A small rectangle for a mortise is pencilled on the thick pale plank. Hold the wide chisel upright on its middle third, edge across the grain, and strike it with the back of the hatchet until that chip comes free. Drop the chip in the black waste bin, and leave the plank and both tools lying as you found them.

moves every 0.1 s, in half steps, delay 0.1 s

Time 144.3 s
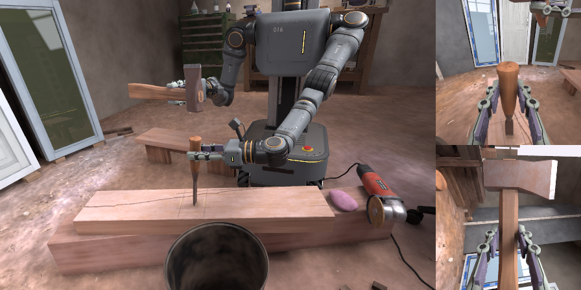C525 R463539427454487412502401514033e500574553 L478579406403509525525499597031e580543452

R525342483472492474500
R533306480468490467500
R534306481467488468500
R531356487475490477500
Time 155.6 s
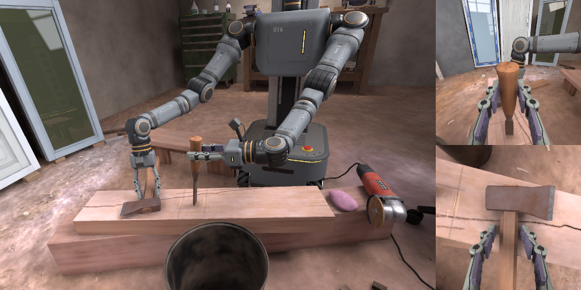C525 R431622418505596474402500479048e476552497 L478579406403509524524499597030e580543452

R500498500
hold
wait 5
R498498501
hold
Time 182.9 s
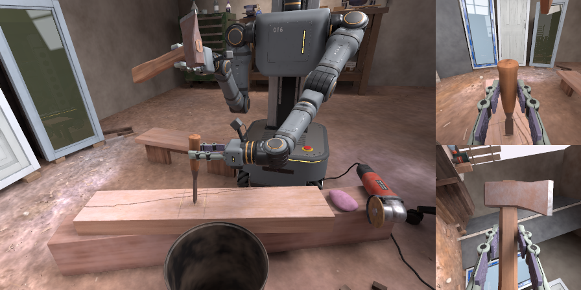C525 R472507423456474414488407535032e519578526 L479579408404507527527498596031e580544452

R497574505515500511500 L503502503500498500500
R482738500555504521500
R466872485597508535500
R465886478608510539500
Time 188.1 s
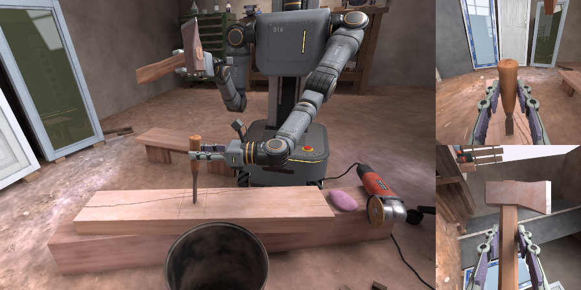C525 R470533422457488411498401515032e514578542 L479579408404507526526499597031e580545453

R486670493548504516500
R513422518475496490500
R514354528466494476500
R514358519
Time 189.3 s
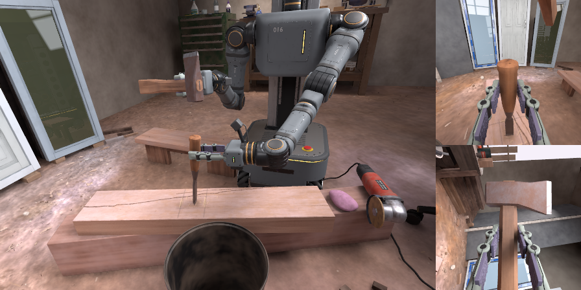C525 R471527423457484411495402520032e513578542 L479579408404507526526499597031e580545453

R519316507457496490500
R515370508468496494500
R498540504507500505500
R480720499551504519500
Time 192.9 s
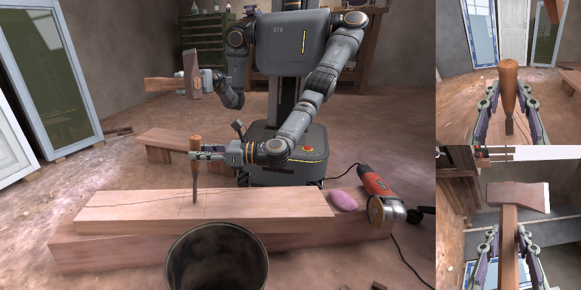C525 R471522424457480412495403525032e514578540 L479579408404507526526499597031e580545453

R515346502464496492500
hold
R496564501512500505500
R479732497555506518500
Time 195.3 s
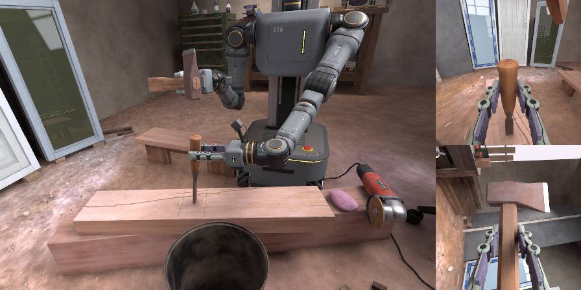C525 R471522424457480412495403524032e514578540 L479579408404507526526499597031e580545453

R515346502464496489500
hold
R496564501512500505500
R479734497554506519500
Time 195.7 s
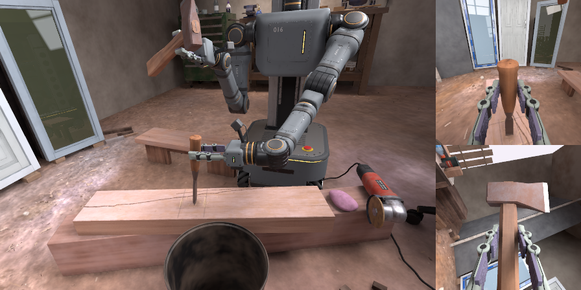C525 R473506424457470414490407537032e516578529 L479579408404507526526499597031e580545453

R466870485595510534500
R466884479608510536500
R486670496548504516500
R512422516474496491500
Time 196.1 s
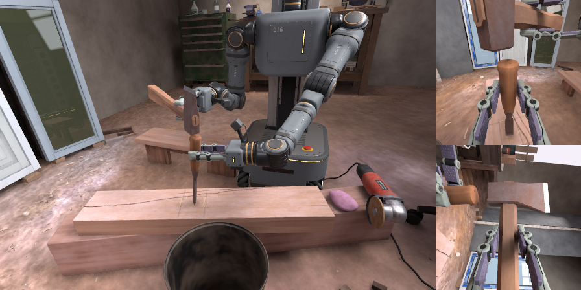C525 R468555421455501411508400495034e516577547 L480579408404507525525498597031e581545453

R517356525460494482500
R513362518465496488500
hold
R503476503
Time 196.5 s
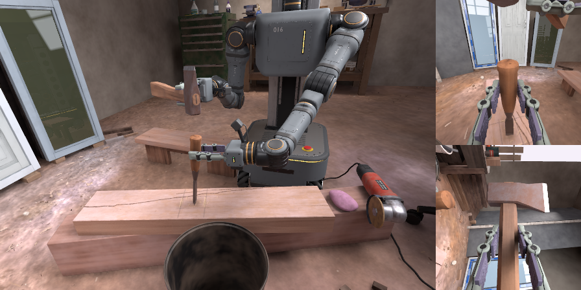C525 R470538424457490410499401511032e513577547 L479579408404507526526499597031e580545453

hold
hold
R510454502486498499500
R517412504476496500500
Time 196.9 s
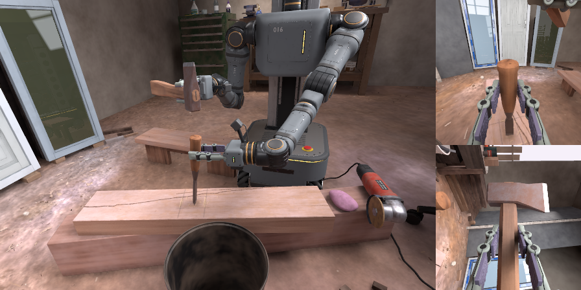C525 R470537424457489410499401512032e513577547 L479579408404507526526499597031e580545453

R527352506460492497500
R532318509454490495500
R530318511454492495500
R525370510466494498500
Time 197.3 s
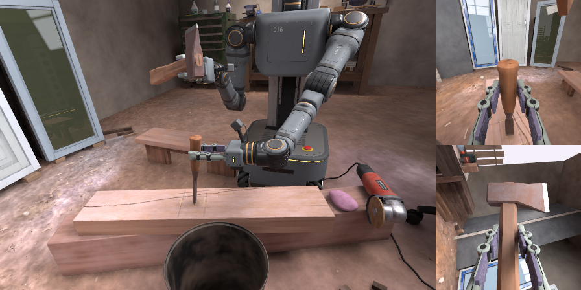C525 R474512425460471413496406533032e515578536 L479579408404507526526499597031e580545453

R502540506507500505500
R480720501552504514500
R460866487598510521500
R457884481610510523500
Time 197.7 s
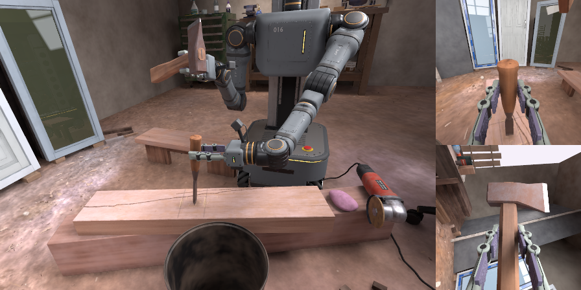C525 R473533425460485409502401516032e513577548 L479579408404507526526499597031e580545453

R482672497550506509500
R514412517471496494500
R525290526442492485500
R530230519432492485500
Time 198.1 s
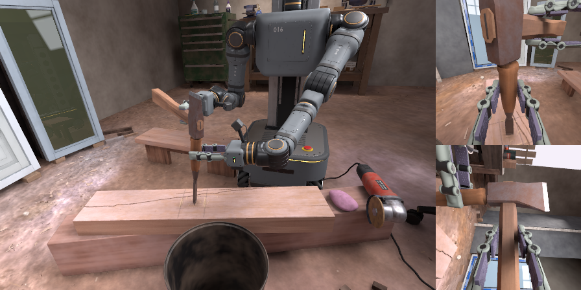C525 R472543425460490409503400509033e513576551 L479579408404507526526498597031e580545453

R529262512443492489500
R522304504452494491500
R520344501461496494500
hold
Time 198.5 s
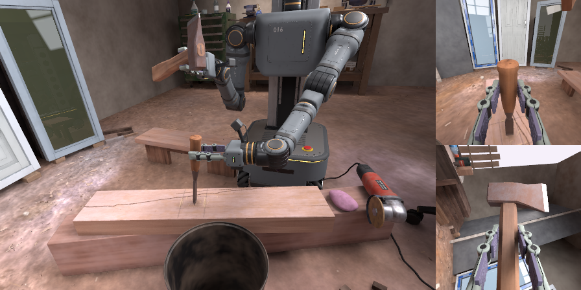C525 R475509426462468413496407536032e515578536 L479579408404507526526499597031e580545453

R496564501514502504500
R476732500556506512500
R458870486599510520500
R456886480610512523500
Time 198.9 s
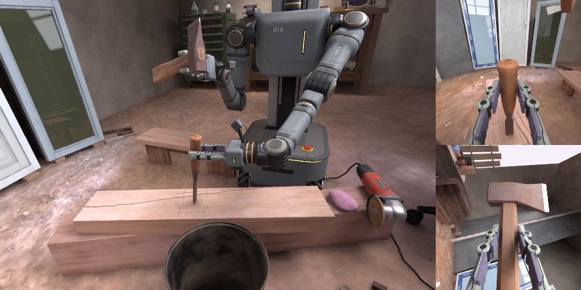C525 R473533425461485409502401516032e513577548 L479579408404507526526499597031e580545453

R480672496550506509500
R514412517471496494500
R526290527442492485500
R530230519430490487500
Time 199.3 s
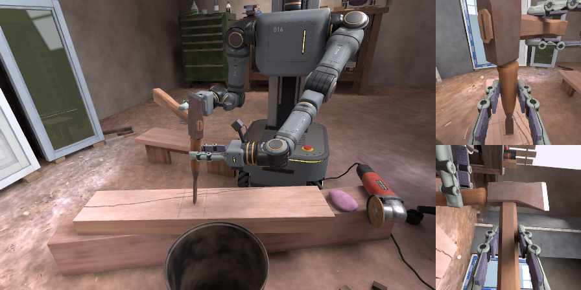C525 R472543425460491409503400509033e513576551 L479579408404507526526498597031e580545453

R529262512443492489500
R522302504452494491500
R518344503464496495500
hold
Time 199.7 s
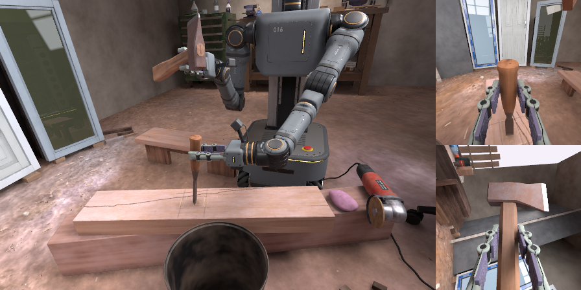C525 R475509426462468413496407536032e515578536 L479579408404507526526499597031e580545453

R496566501514502504500
R477734498555506511500
R460872484598512518500
R457886481610512523500
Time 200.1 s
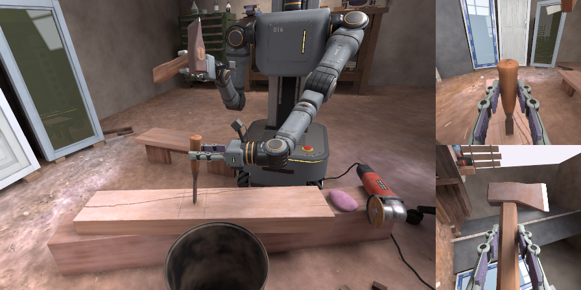C525 R473533425461485409501401516032e512577548 L479579408404507526526499597031e580545453

R482672497550506509500
R514410517471496494500
R525288526442492485500
R530228519431492488500
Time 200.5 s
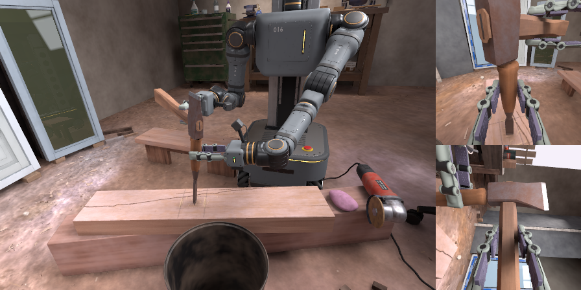C525 R472543425460491409503400509033e513576551 L479579408404507526526498597031e580545453

R529262512443492489500
R524304506452494491500
R518346503462496493500
hold
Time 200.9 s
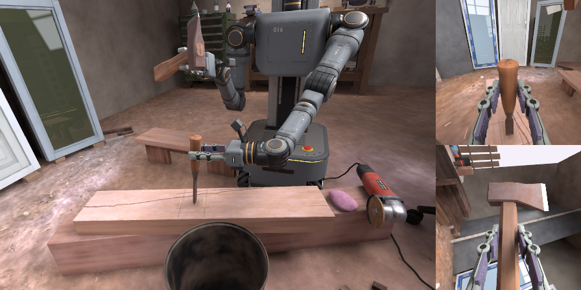C525 R475509426461468413496407536033e515578536 L479579408404507526526499597031e580545453

R494564500514502504500
R476732497556506512500
R458870486599510520500
R457886481610512523500
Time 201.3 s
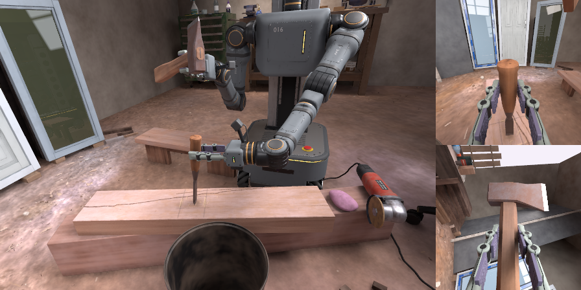C525 R473533425460485409502401516032e512577548 L479579408404507526526499597031e580545453

R482672497550506509500
R514412517471496494500
R527290525442492485500
R530230519430490487500
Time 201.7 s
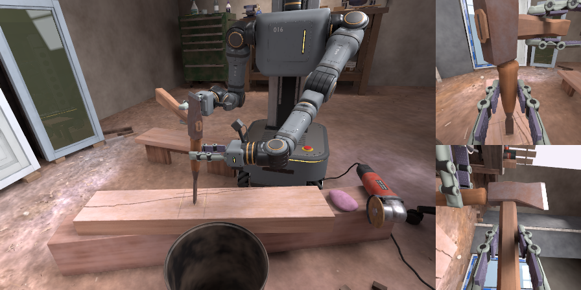C525 R472543425460491409503400509033e513576551 L479579408404507526526498597031e580545453

R529260512443492489500
R524302506452494491500
R518344503461496494500
hold
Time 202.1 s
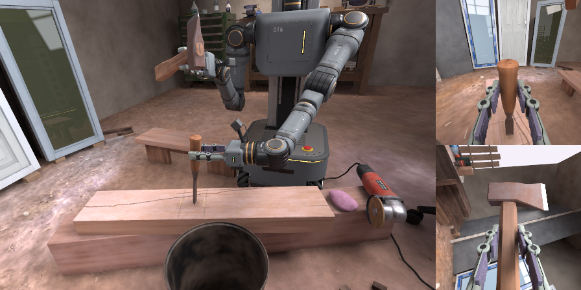C525 R475512426462470413497406534033e513578540 L479579408404507526526499597031e580545453

R494566500514502504500
R477734498555506511500
R460870484599512520500
R457884481610512523500
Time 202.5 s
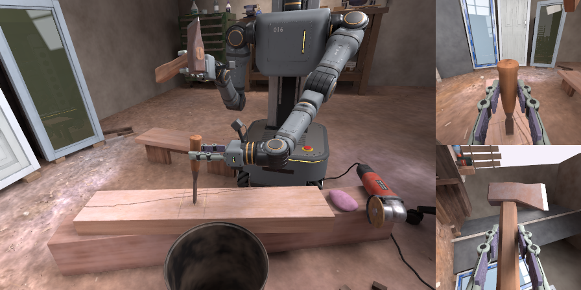C525 R473533425460485409501401516033e513577548 L479579408404507526526499597031e580545453

R482670497550506509500
R514412517469496492500
R525290526442492485500
R530230519431490488500
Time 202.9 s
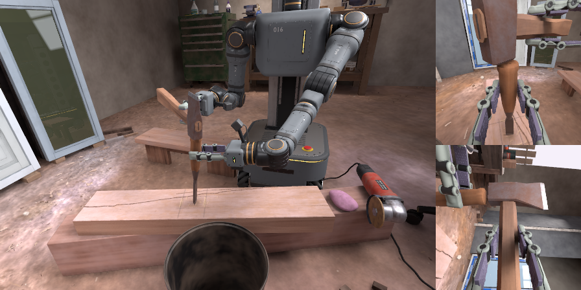C525 R471543425459490409503400509033e513576551 L479579408404507526526498597031e580545453

R529262512443492489500
R524302506452494491500
R520344501461496494500
hold
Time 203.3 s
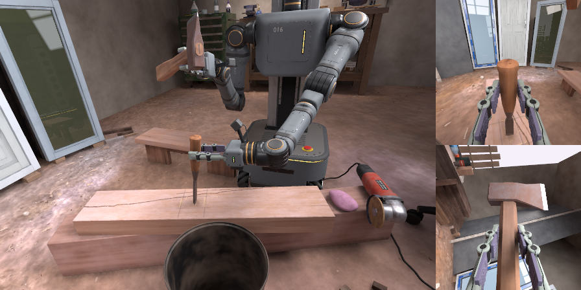C525 R475512426461470413497406534033e513578540 L479579408404507526526499597031e580545453

R494566500514502504500
R476732500555506511500
R458870486599512520500
R457884481610512523500
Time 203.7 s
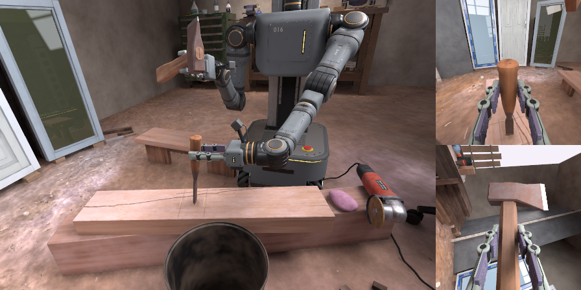C525 R473533425460485409501401516033e512577548 L479579408404507526526499597031e580545453

R482672494550506509500
R513424518472496492500
R519360525457494487500
R517364520
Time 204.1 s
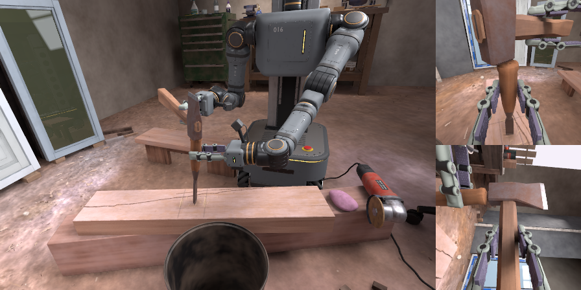C525 R471545425459492409503400507033e513576552 L479579408404507526526498597031e580545453

hold
hold
R503486500
hold
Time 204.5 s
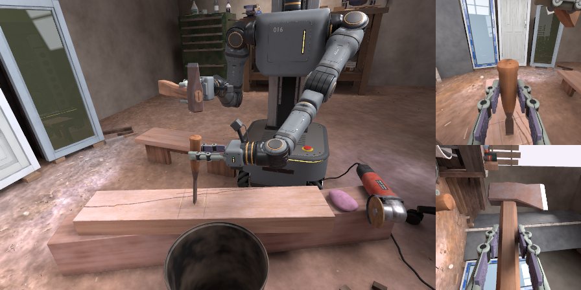C525 R472538426460488409502401512033e511576552 L479579408404507526526498597031e580545453

R506472500492498499500
R508436501483496496500
R517382501472494492500
R524330500463490487500
